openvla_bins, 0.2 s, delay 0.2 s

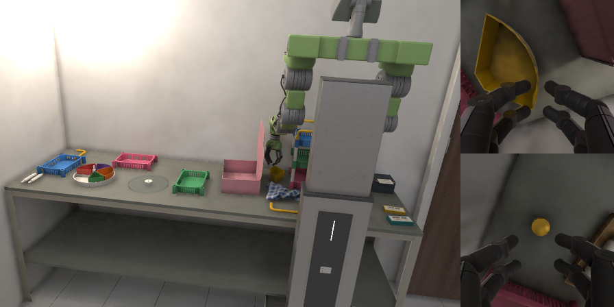R 642 91 2118, -5 94 35, 38 34 -86, 44, tips 18 -30 147, 18 30 147, -18 29 146, -18 -30 146. L 257 54 2157, -6 93 35, -86 -22 46, 16, tips 18 16 147, 18 -16 147, -18 -16 146, -18 16 147. Base. Camera 1635, 5 -93 -35

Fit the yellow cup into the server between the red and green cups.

128 128 128 128 128 128 89 128 128 128 128 128 128 128 128 128 128 128 128 128 128 128 128 128 128 33 128 128 128 128 128 128 128 128 128 128 128 128 128 128 128
